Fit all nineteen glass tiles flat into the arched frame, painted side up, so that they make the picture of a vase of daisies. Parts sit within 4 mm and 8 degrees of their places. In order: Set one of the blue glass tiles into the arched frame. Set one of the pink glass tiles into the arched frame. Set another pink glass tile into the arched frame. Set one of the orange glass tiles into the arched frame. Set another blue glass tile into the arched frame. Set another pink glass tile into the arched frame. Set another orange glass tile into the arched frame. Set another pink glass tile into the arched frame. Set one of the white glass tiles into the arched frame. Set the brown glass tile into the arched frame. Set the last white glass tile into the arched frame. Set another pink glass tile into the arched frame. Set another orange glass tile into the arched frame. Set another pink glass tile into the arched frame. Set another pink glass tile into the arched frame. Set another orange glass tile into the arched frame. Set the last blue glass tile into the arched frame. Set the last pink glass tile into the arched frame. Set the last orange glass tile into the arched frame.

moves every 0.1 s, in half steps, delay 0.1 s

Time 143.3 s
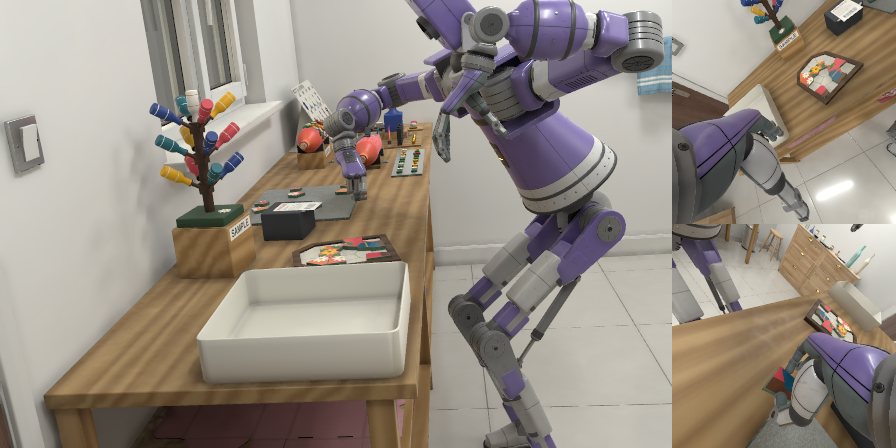C516 R504631760498599511518511402019t517522607i517569608m506545563r490542556e540567837 L560572613529594485595470496096t515512623i521394624m504394625r488393622e641532619

R536498391498562500500
R532500390498562500500
R529502384498566500500
R523502380498568502500
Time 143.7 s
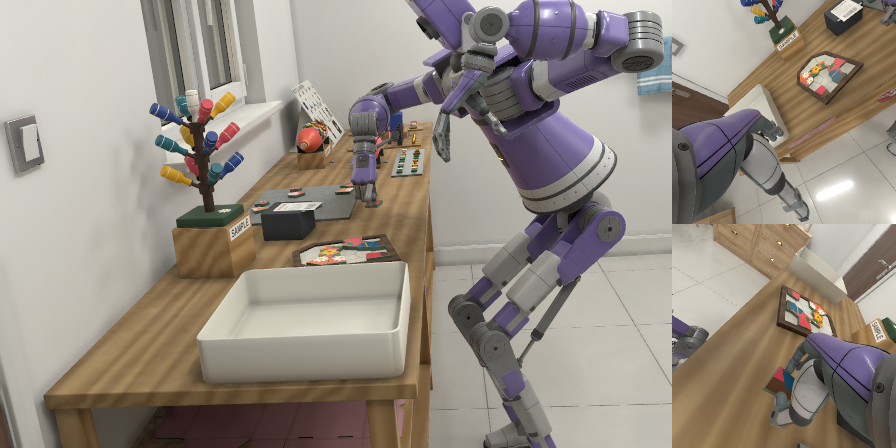C516 R512631737503599511472512405019t517522607i517569608m506545563r490543556e531573830 L560572613529594485595470496096t515512623i521394624m504394625r488393622e641532619

R516502373498570502500
R510504368498572502500
R506506368498572502500e445570312
R502510370500572502500e468554306
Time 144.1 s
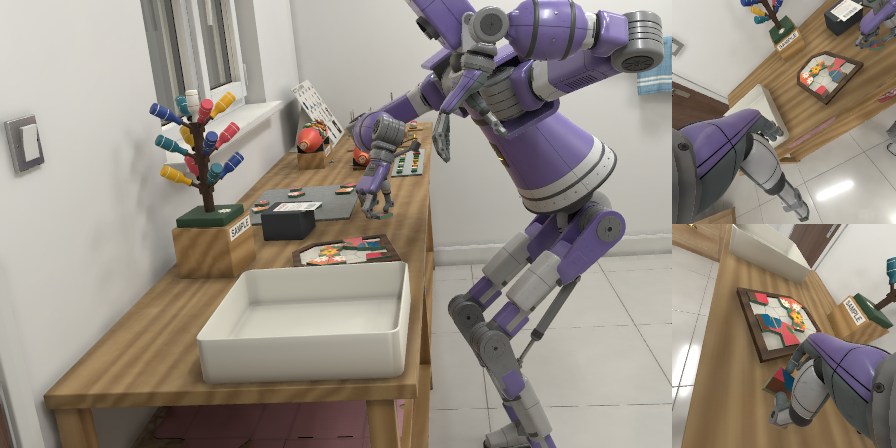C516 R515631709508599507428510431019t517522607i517569608m506545563r490543556e513590801 L560572613530594485595470497096t515512623i521394624m504394625r488393622e641532619

R496510367500570500500e494544307
R492510367500568500500e505514318
R489506382502560500500e502472344
R485502398502552502500e500448367
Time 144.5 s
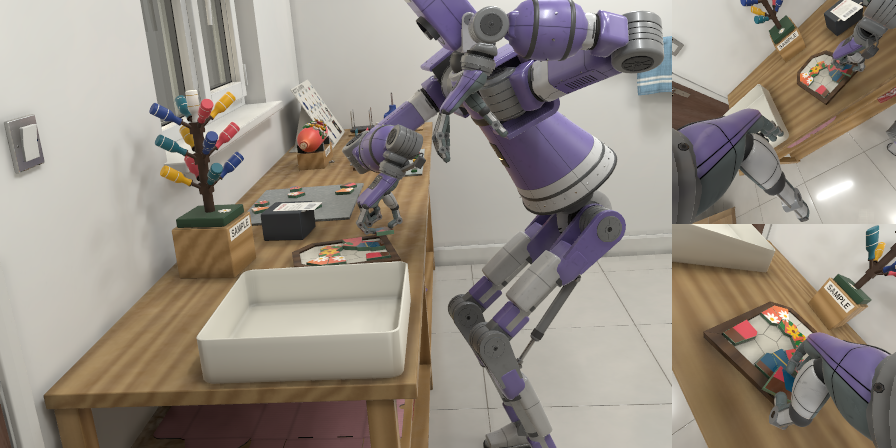C516 R514633681510599502404510475019t517522607i517569608m506545563r490543556e510598761 L560572613530594485595470497096t515512623i521394624m504394625r488393622e641532619

R487500424500540502500e503448404
R491500449500528502500e510468437
R493504471498514500500e509490467
R497512488
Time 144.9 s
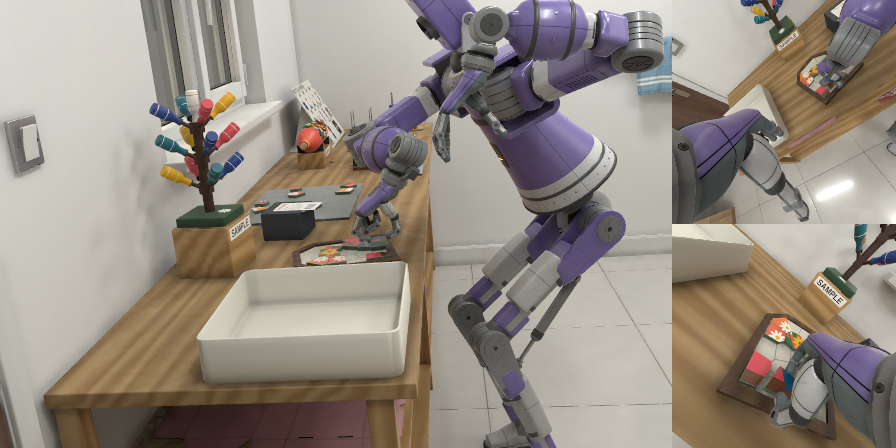C516 R511633666509600500400509502019t517522607i517569608m506545563r490543556e511589739 L560572613529594485595470496096t515512623i521394624m504394625r488393622e641532619

R498512498500500500500
R500506502
hold
hold
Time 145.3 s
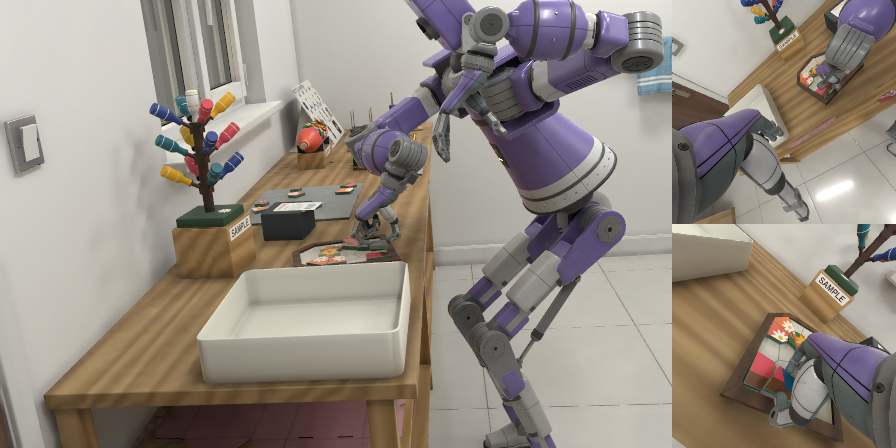C516 R511635665510600500400510502019t517522607i517569608m506545563r490543556e511589737 L560572613529594485595470496096t515512623i521394624m504394625r488393622e641533619

R500500502
R500502504500496500500
R500504504
R500506502
R500508500
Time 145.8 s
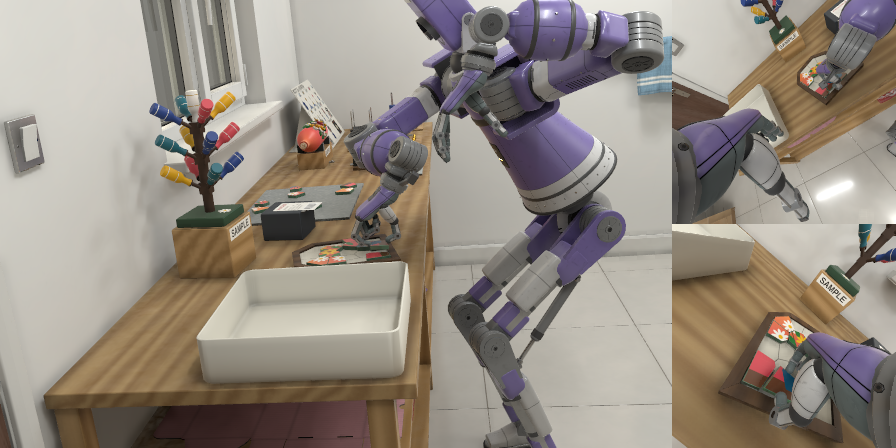C516 R511636666510600500400510500019t517522607i517569608m506545563r490543556e511589738 L560572613529594485595470496096t515512623i521394624m504394625r488393622e641533619

R500508500
R498506500
R498506500
R498506500
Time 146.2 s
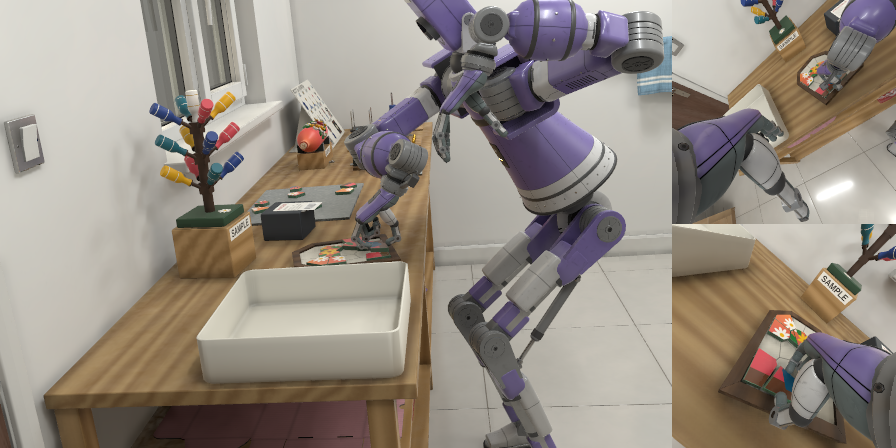C516 R511637666510600500400510500019t517522607i517569608m506545563r490543556e511590739 L560572613529594485595470496096t515512623i521394624m504394625r488393622e641533619

R500506500t499510496i502489497
R500506500
R500506500
hold
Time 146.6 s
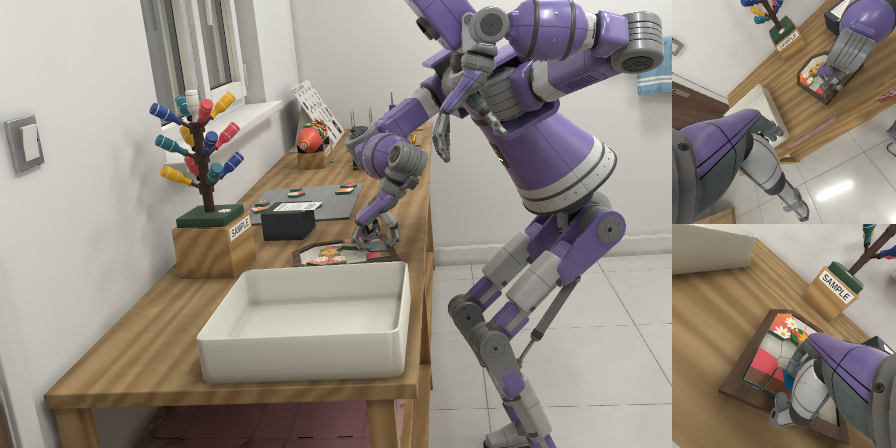C516 R511639666510600500400510500019t516523607i517569609m506545563r490543556e512591739 L560572613529594485595470496096t515512623i521394624m504394625r488393622e641533619

hold
hold
Rt501505498i501494498
R500498500t501500500i500499500
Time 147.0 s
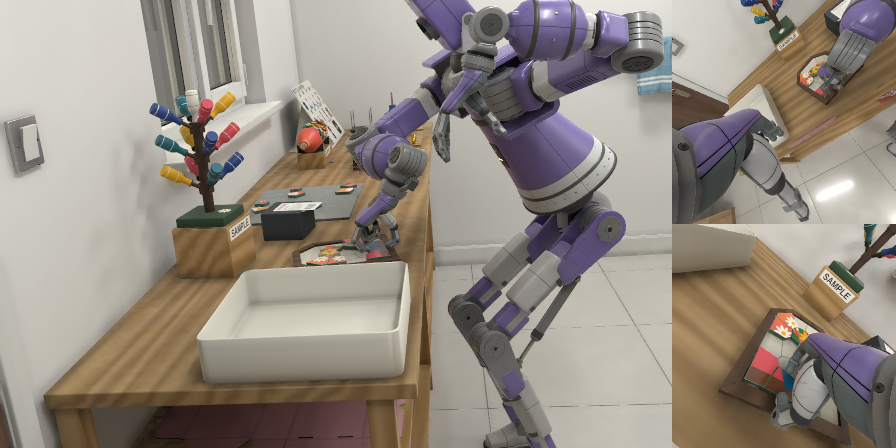C516 R511639666510600500400510500019t516523607i517569609m506545563r490543556e512591739 L560572613529594485595470496096t515512623i521394624m504394625r488393622e641533619

Rt500499500i500501500
Rt500498500i500502500
Rt499497500i500503500
Rt499497500i499504500m500500501
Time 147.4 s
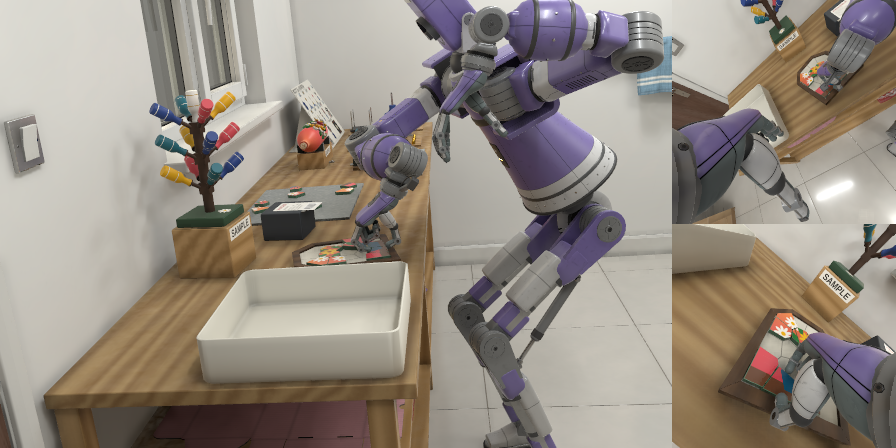C516 R511639666510600500400510500021t516521607i517570609m506545563r490543556e512591739 L560572613529594485595470496096t515512623i521394624m504394625r488393622e641533619

Rt499493502i499508499m500499505r500498505
Rt500496500m500500506r500499505
Ri499504499m500500506r500499505
Rm500500506r500499505
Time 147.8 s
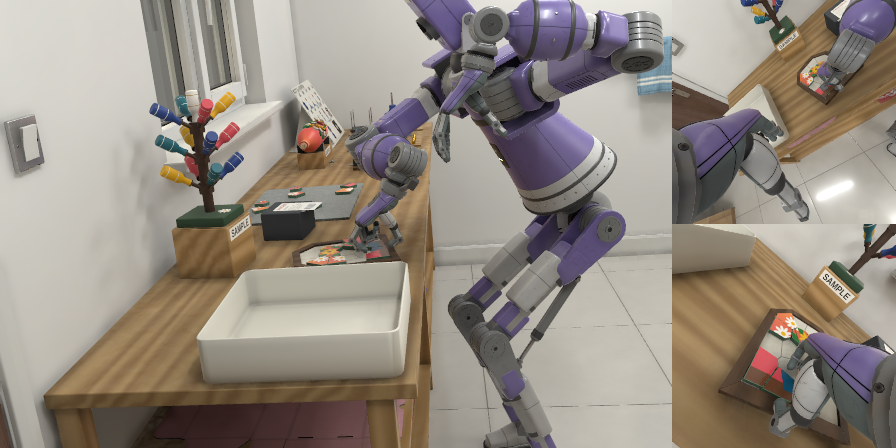C516 R511639666510600500400510500031t515515608i516578608m506544568r490541560e512591739 L560572613529594485595470496096t515512623i521394624m504394625r488393622e641533619

R500496500m500499505r500499505
R500486500
R498476504500502500500
R495470508500504500500e488476503
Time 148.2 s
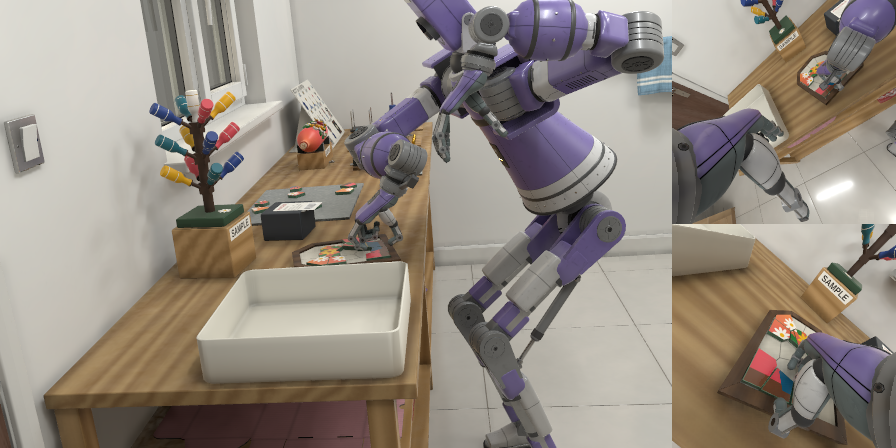C516 R511637666510600500400510501030t516516607i516578608m506543574r490540566e511590739 L560572613529594485595470496096t515512623i521394624m504394625r488393622e641533619

R482460520500508500500e475454514
R466450541500516500500e461430529
R452444564500526500500e456416546
R438444585500534500500e456404562
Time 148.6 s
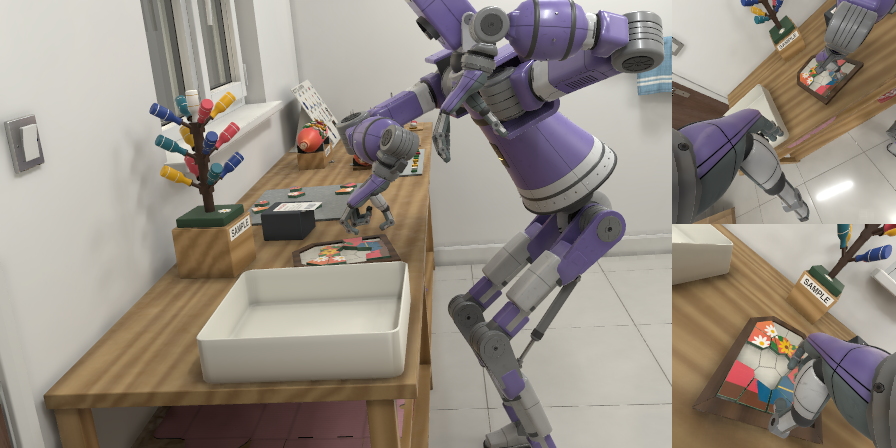C516 R506628672509600499401509510030t516516607i516578608m506543574r490540566e506581742 L560572613529594486595470496096t515512623i521394624m504394625r488393622e641532619

R429448598500540500500e463396573
R428456606500544498500e475398578
R427464612502546498500e484410585
R431474612502544498500e494428582
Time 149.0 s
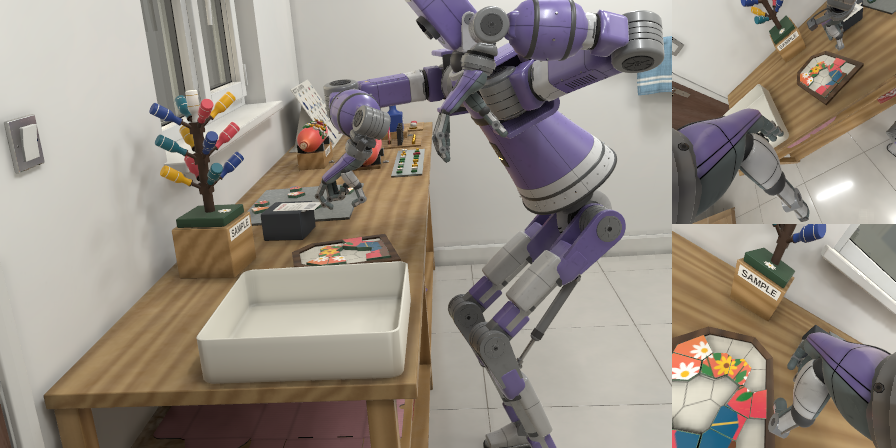C516 R491617694509600496408510539030t516516607i516578608m506543574r490540566e498560757 L560572613529594486595470496096t515512623i521394624m504394625r488393622e641532619

R433480616500546500500e502442585
R437486619500546500500e508466587
R441494621502548500500e510488585
R442500623502548500500e513502580
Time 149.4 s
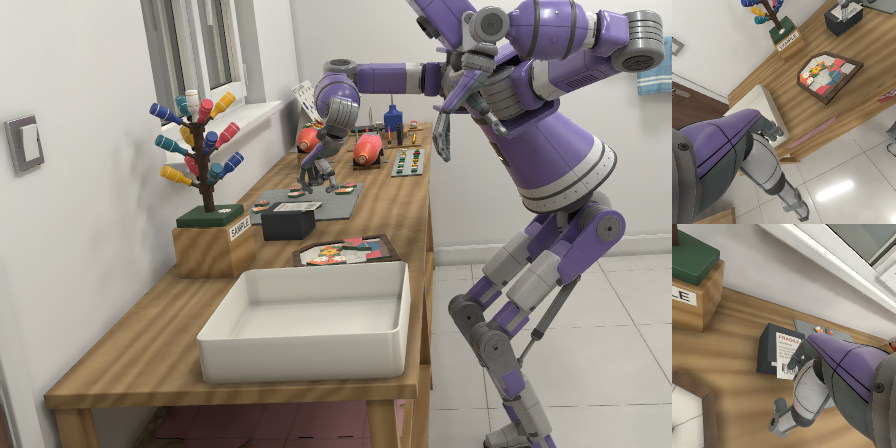C516 R477613719507599493427510568030t516516607i516578608m506543574r490540566e499548776 L560571613529595485595470497096t515512623i521394624m504394625r488393622e641532619

R449500622502546500500e517504578
R452498624502548500500e521500574
R458504629502550500500
R460506629500548500500
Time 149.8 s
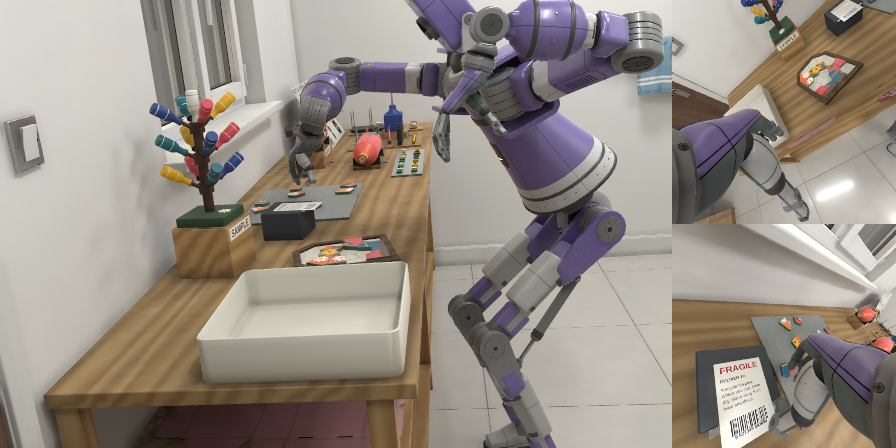C516 R466613746504600491456510589030t516516607i516578608m506543574r490540566e502548793 L560572613529595486595470496096t515512623i521394624m504394625r488393622e641533619

R464510629500548500500
R470514630502548500500e527506553
R476516630502548500500
R478518629500548500500
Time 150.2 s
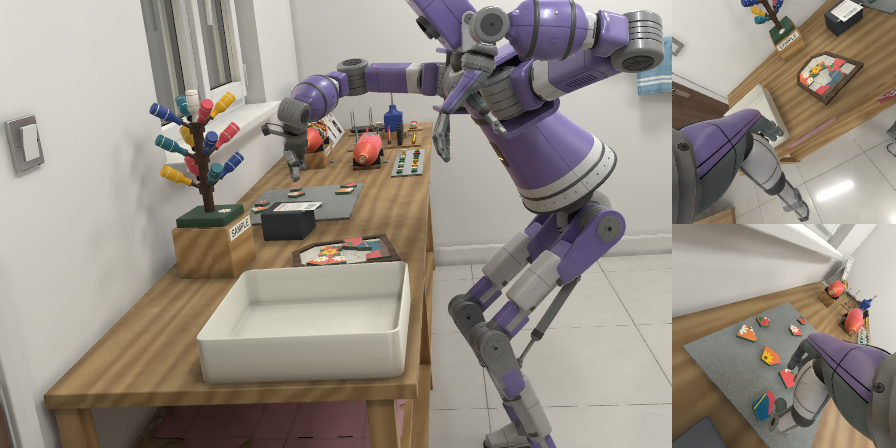C516 R459616774501600490491510599030t516516607i516578608m506543574r490540566e508551807 L560571613529594485595470497096t515512623i521394624m504394625r488393622e641532619

R484526629500548500500
R488530629502546500500
R492534626502546500500e518514524
R496538626502546502500e510516517
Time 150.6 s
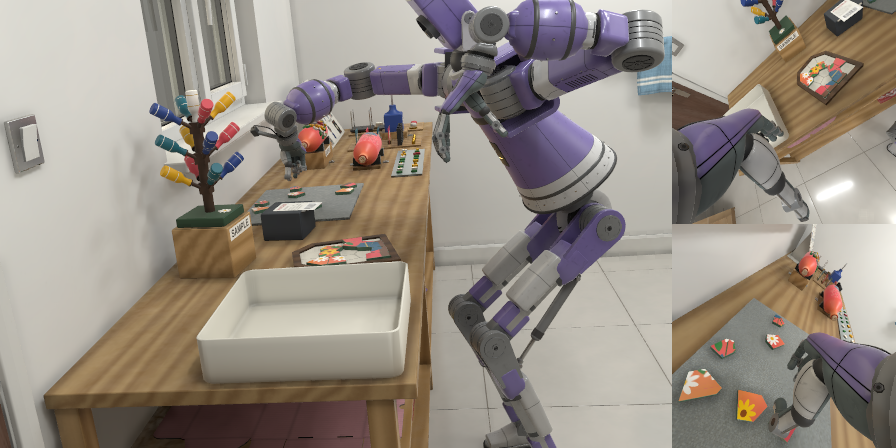C516 R455622802498600490526510596030t516516607i516578608m506543574r490540566e514555816 L560572613529594485595470496096t515512623i521394624m504394625r488393622e641532619

R499542618502542502500e511522513
R503544601502534500500e500526502
R503540575500526500500
R502530548500518502500
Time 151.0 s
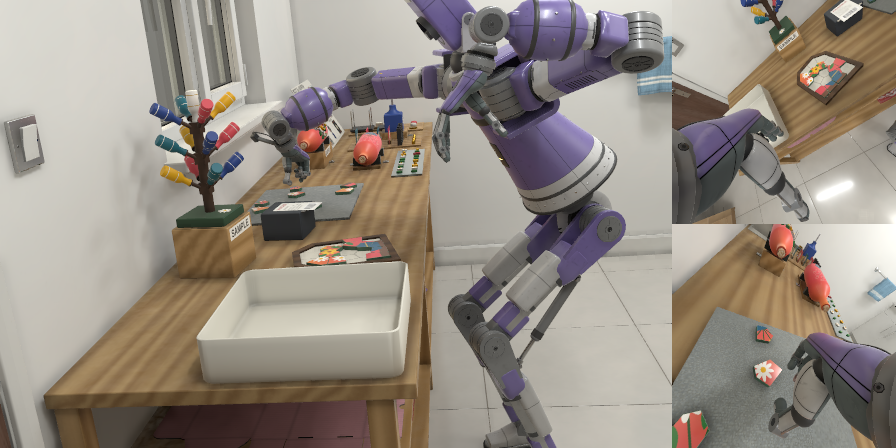C516 R456631826496600492553509584030t516516607i516578608m506543574r490540566e516559818 L560572613529594485595470496096t515512623i521394624m504394625r488393622e641533619

R502522526502510500500
R499520510
R500514500
R500506500
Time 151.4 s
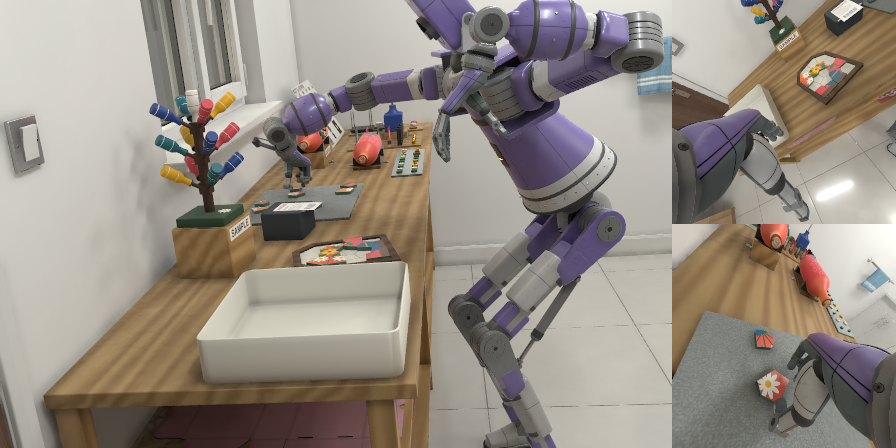C516 R456636831495600492558509581030t516516607i516578608m506543574r490540566e515563817 L560572613529594485595470496096t515512623i521394624m504394625r488393622e641533619

hold
hold
hold
R494512501
R489522505
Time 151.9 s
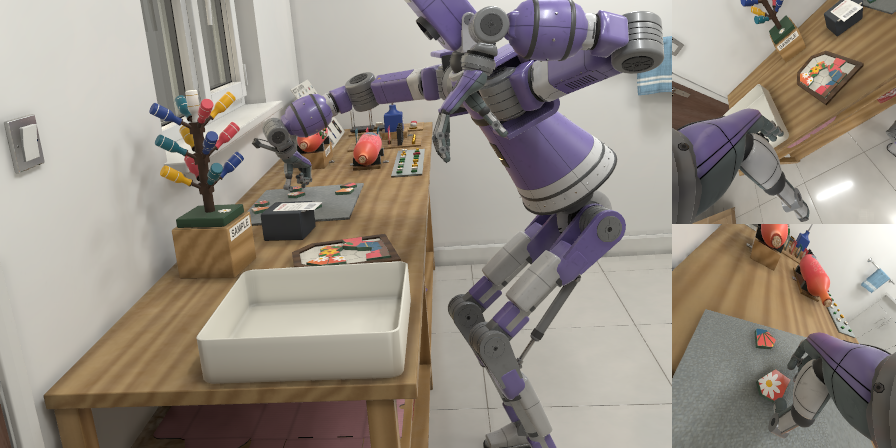C516 R455636831495600492558509581030t516516607i516578608m506543574r490540566e515563817 L560572613529594485595470496096t515512623i521394624m504394625r488393622e641533619

R492524503
R496518502
R500510500
hold
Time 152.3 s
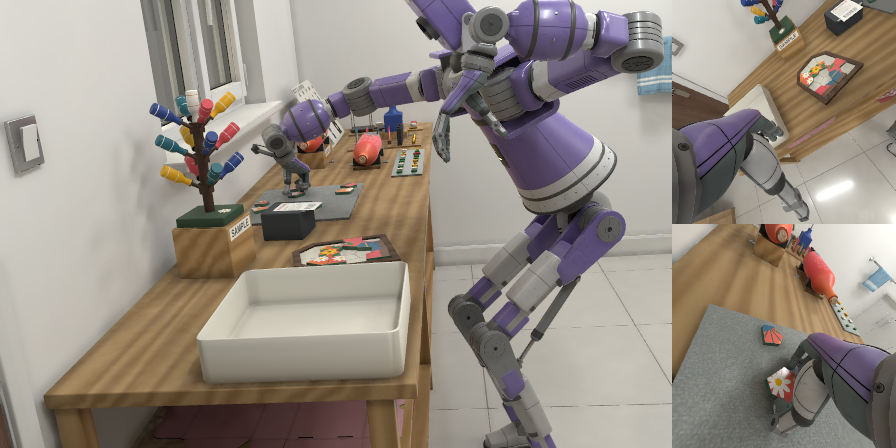C516 R454641832495600492558509581030t516516607i516578608m506543574r490540566e513566814 L560572613529594485595470496096t515512623i521394624m504394625r488393622e641533619

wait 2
Rt501504499i501495500
R500498500
hold
Rt501504500i501495500
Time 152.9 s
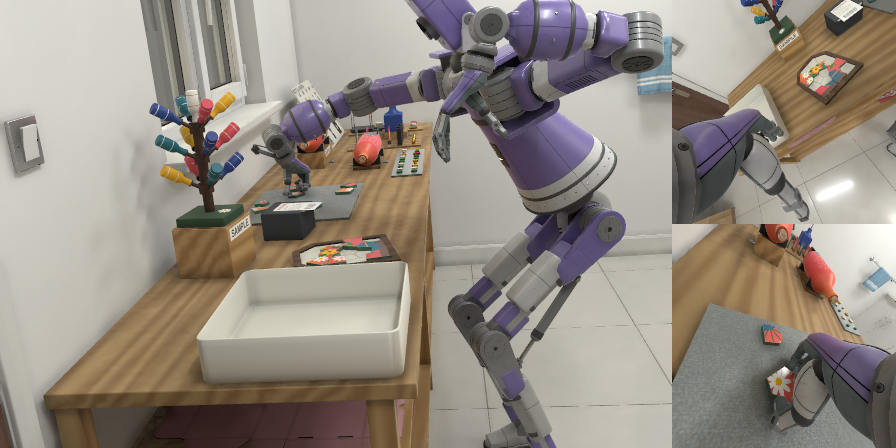C516 R454641832495600492558509581026t516518607i516575608m506543574r490540566e513566814 L560572613529594485595470496096t515512623i521394624m504394625r488393622e641533619

Rt500499500i500499499
Rt500503499i500496498m500500499r500500499
Rt500507498i501493497m500500497r500500497
Rt500510498i501491497
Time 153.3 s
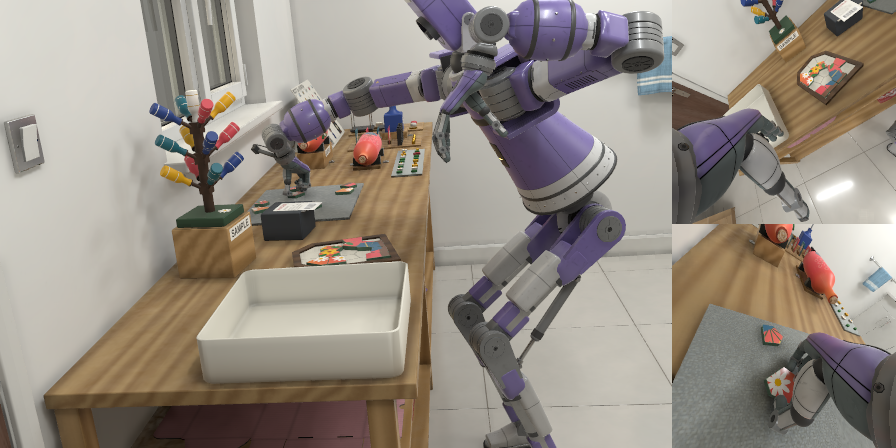C516 R454640832495600492558509581025t516519607i517573607m506543574r490540566e513566814 L560572613529594485595470496096t515512623i521394624m504394625r488393622e641533619

Rm500500497r500500497
Rm500500497r500500497
R500496500m500500497
R500486500m500500497r500500497
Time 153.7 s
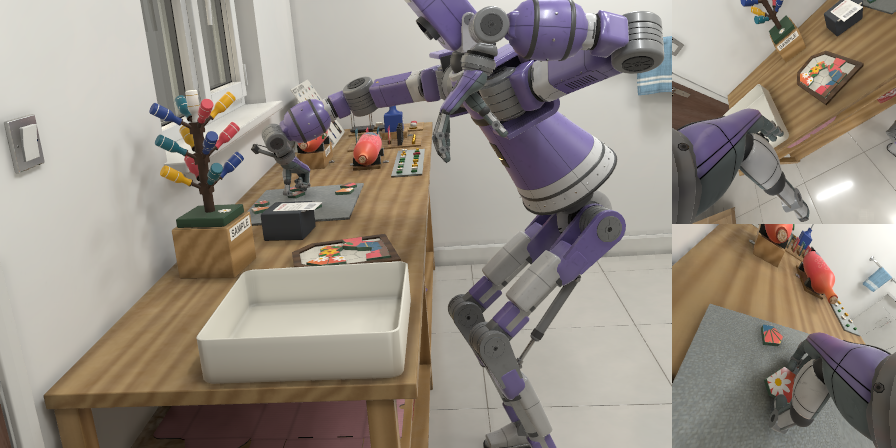C516 R454640832495600492558509581024t516519607i517573607m506543570r490540562e513566814 L560572613529594485595470496096t515512623i521394624m504394625r488393622e641533619

R500476496500498500500
R503468488500494500500t501510497m500500497r500501497
R507460470500484500500
R513454445500474500500e522462528
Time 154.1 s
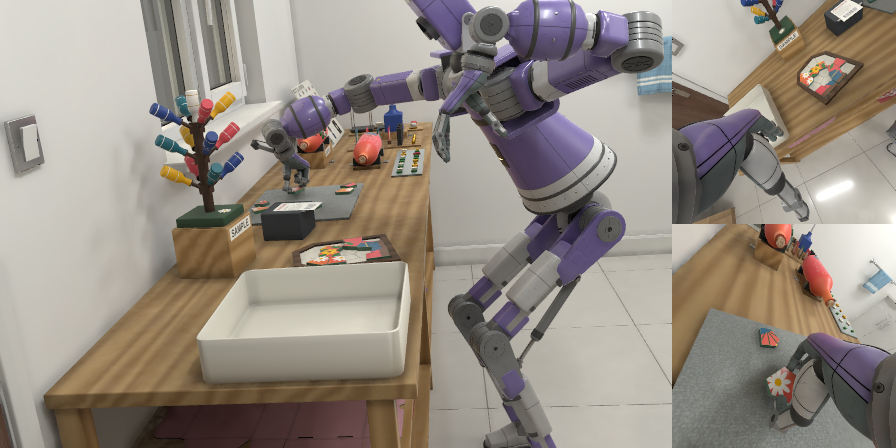C516 R454636831495600492556509582024t516519607i517573607m506543566r490541558e514563816 L560572613529594485595470496096t515512623i521394624m504394625r488393622e641533619

R518450417500460500500m500501498r500501499
R524450394500448500500
R525454378498440500500
R528460374498440498500e496476496
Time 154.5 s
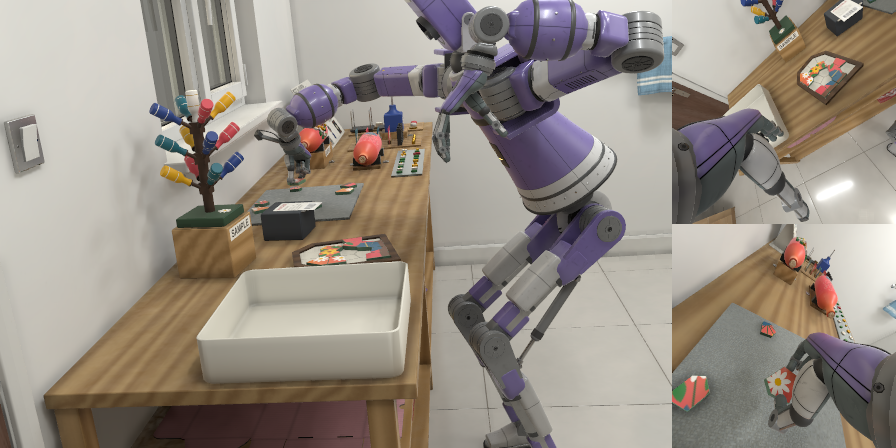C516 R458625814496600492531509595024t517519607i517573607m506544564r490542557e519556821 L560572613529594485595470496096t515512623i521394624m504394625r488393622e641533619

R528468372500440498500e487476485
R528470366500436498500e480480476
R528476368498436498500e475484468
R526480368498436498500t500510497m500501499r500501499e471486463
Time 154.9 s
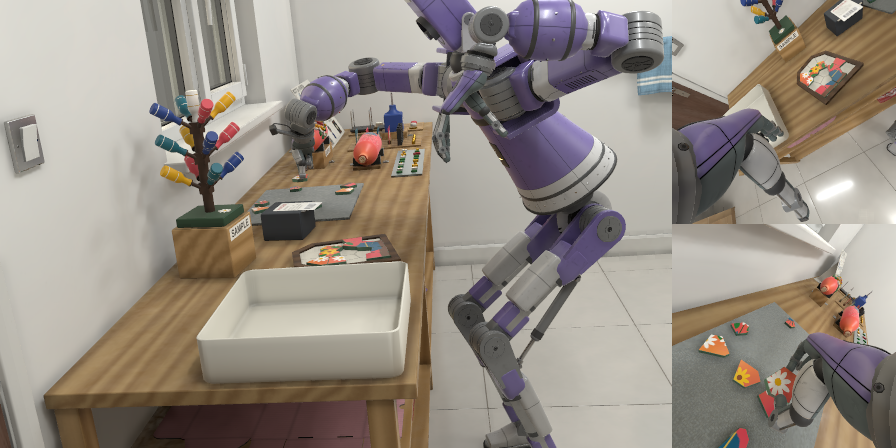C516 R464618786501600491485509599024t517519607i517573607m506544563r490542557e517551819 L560572613530594485595470496096t515512623i521394624m504394625r488393622e641533619

R528486366498434500500e468486455
R528488368500436500500e465486445
R526488368498438500500e465488441
R528496368498436498500e466492435
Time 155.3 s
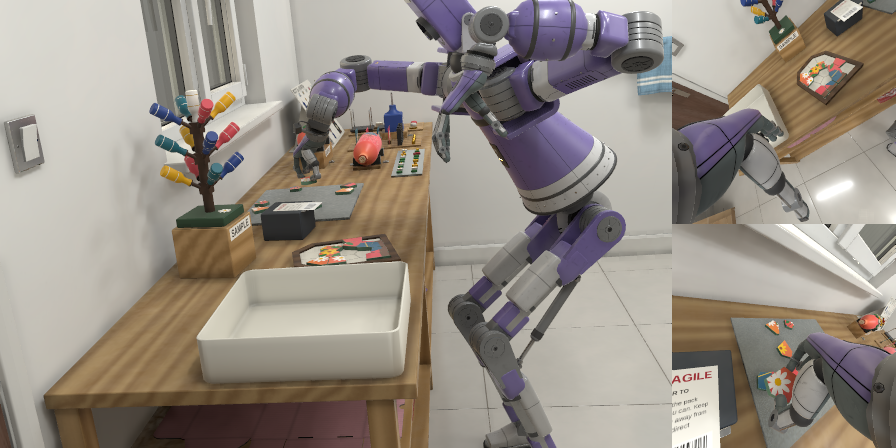C516 R470614757505600493441508580025t517519607i517573607m506545563r490543556e510548809 L560571613529594485595470496096t515512623i521394624m504394625r488393622e641532619

R530500366498434498500e467496425
R528500366500436500500e469496421
R528504366498436500500e473500419 Le500502498
R528510370498438500500e479504422
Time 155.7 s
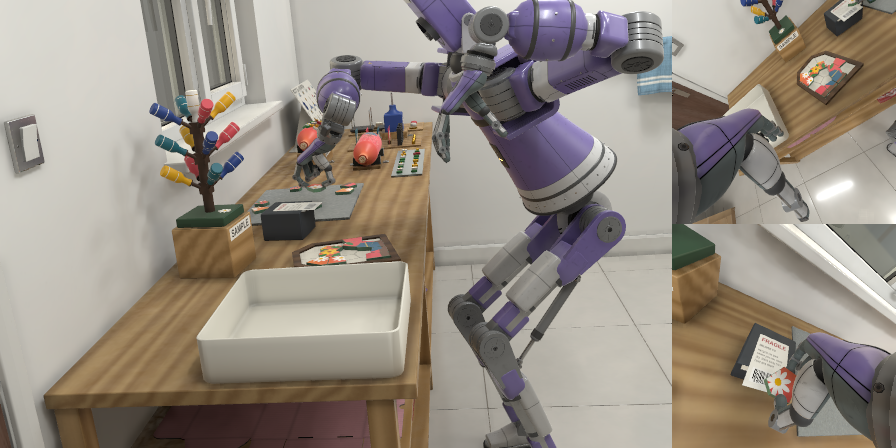C516 R476614728509600497410509543025t517519607i517573607m506545563r490543556e502547793 L560572613529594485595470496096t515512623i521394624m504394625r488393622e641533619

R528526370498438500500e482516414
R525546378498440500500e487528420
R522560394498448500500e490540429
R518568417498460500500e495542441
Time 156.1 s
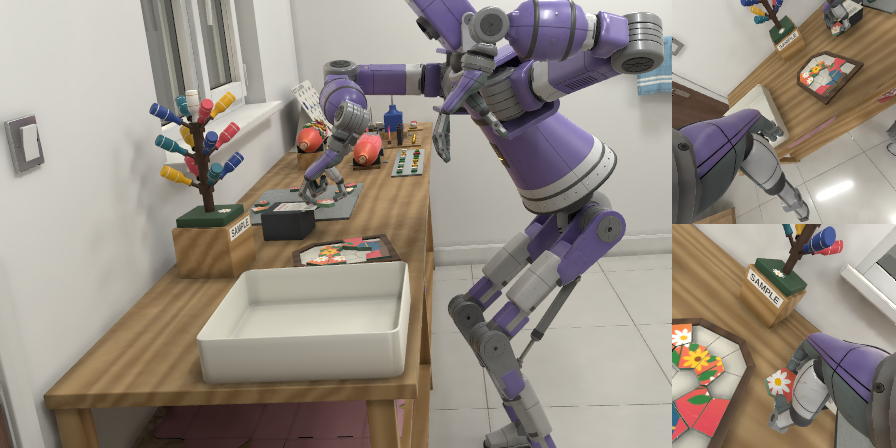C516 R482619701510600501400510498025t517519607i517573607m506545563r490543556e498550775 L560572613529594485595470496096t515512623i521394624m504394625r488393622e641533619

R511566447498474500500e498542460
R503546468498484502500e500526476
R501536484
R501522494498498500500
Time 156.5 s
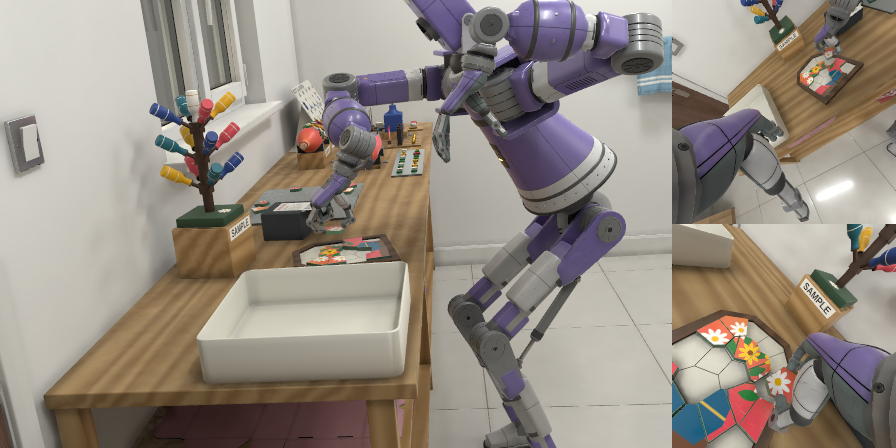C516 R485632688509600503403510476025t517519607i517573607m506545563r490543556e498558764 L560572613529594486595470496096t515512623i521394624m504394625r488393622e641533619

R500516500
R498508502t499510496i501491498
hold
R500500500
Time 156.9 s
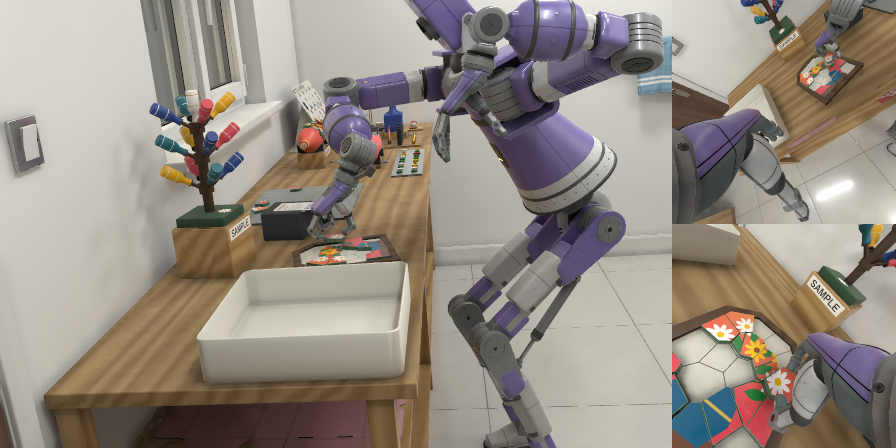C516 R485635687509600502404510475025t517520607i516573608m506545563r490543556e498560764 L560572613529594485595470496096t515512623i521394624m504394625r488393622e641533619

hold
R500500500
R500504502
R498508502
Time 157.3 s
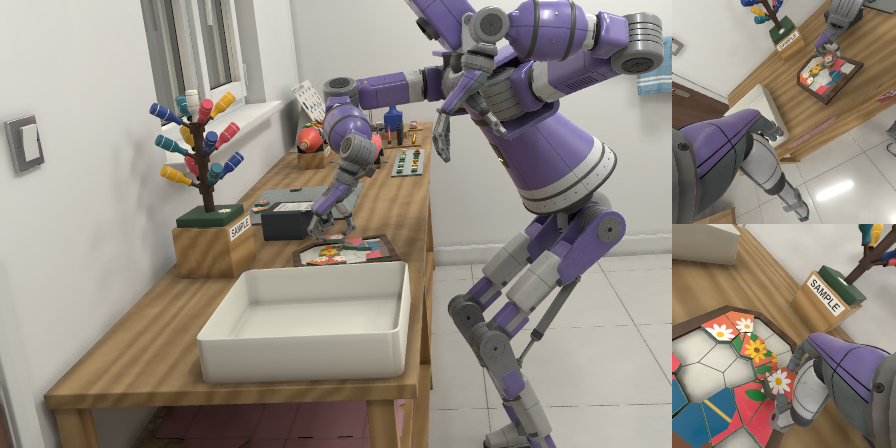C516 R485636687509600502404510475024t516520607i516574608m506545563r490543556e498560764 L560572613529594485595470496096t515512623i521394624m504394625r488393622e641533619

R500510502
R500508500
R502506498
R502506498
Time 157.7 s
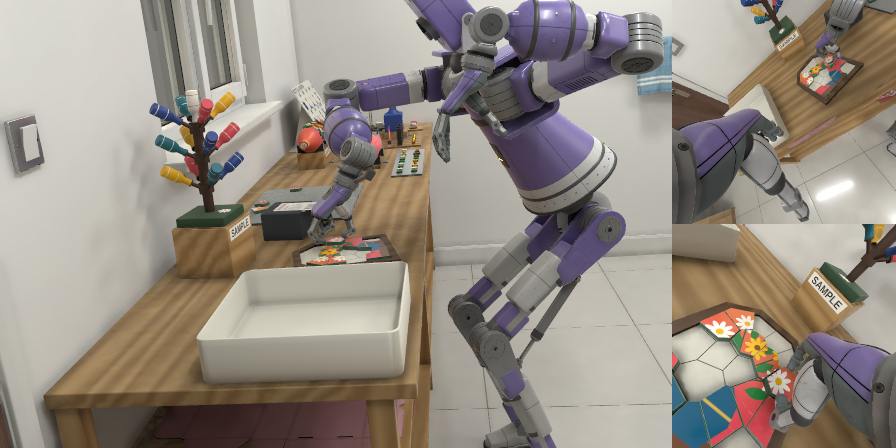C516 R485637687509600502404510475024t516520607i516574608m506545563r490543556e498561764 L560572613529594485595470496096t515512623i521394624m504394625r488393622e641533619

R500506498
hold
R500500500
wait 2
R500500500t500507498i501492498
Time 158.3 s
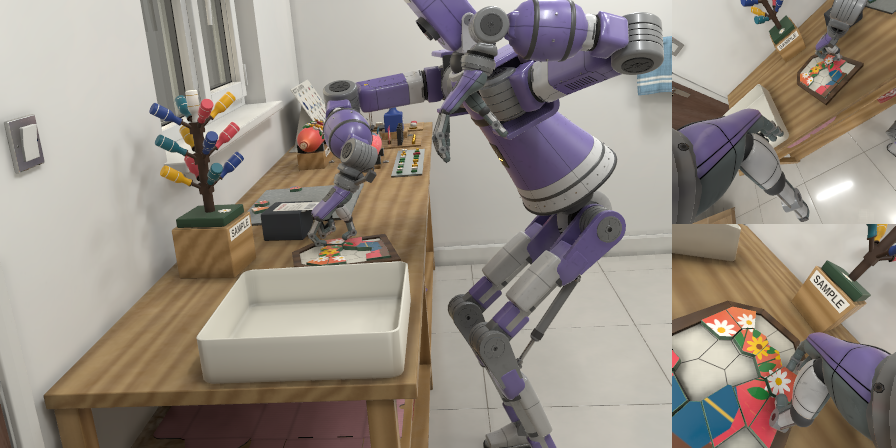C516 R486638687509600502404510475024t516520607i516574608m506545563r490543556e498562763 L560572613529594485595470496096t515512623i521394624m504394625r488393622e641533619

Rt500502499i500497499
Rt500499500i500501500
Rt500499500
Rt499498500i500502500
Ri500502500
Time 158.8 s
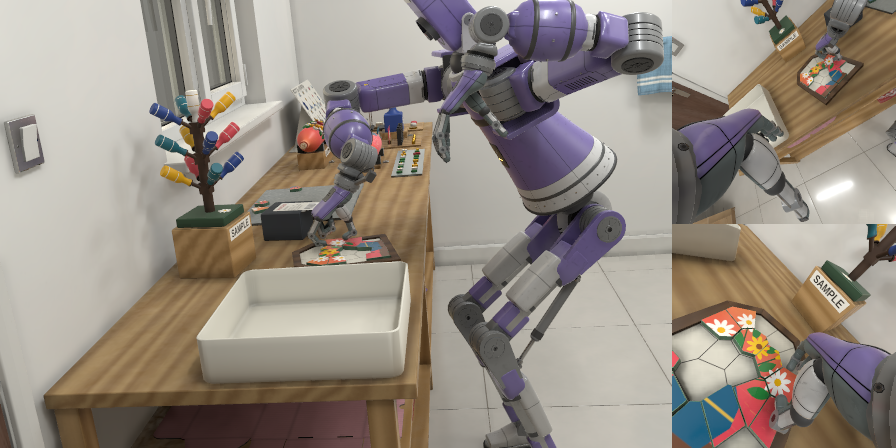C516 R485638687509600502404510475026t516519607i516575608m506545563r490543556e498562763 L560572613529594485595470496096t515512623i521394624m504394625r488393622e641533619

R500498500t500499500i500501500m500499504r500498504
R500490500m500498507r500499505
R500480500i500499499m500498507r500499505
R500472504m500500507r500499506
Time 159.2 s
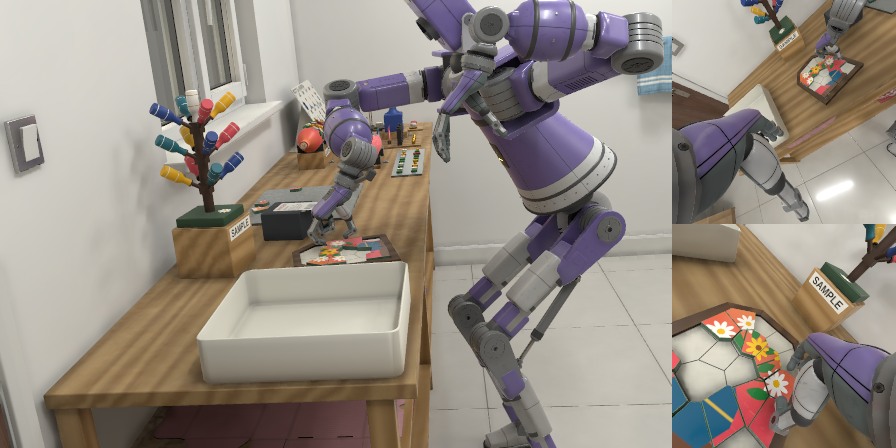C516 R485637687509600502404510475027t516518607i516576608m506544568r490542560e498562763 L560572613529594485595470496096t515512623i521394624m504394625r488393622e641533619

R497462508500502500500m500500505
R490444521500504500500r500499504e500460522
R482428539500508500500e500450538
R472426566500512500500m500500501e504452563
